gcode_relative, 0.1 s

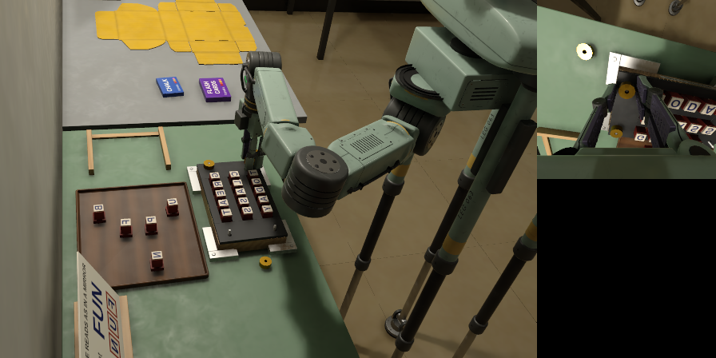R 520 -166 60, 0 0 -100, -20 98 0, 32. Base. Camera 881 838 879, -30 -71 -63, -95 28 14

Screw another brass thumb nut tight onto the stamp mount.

G91 G1 X0.0 Y0.0 Z0.0 A0.0 B0.0 C12.6 S32.4
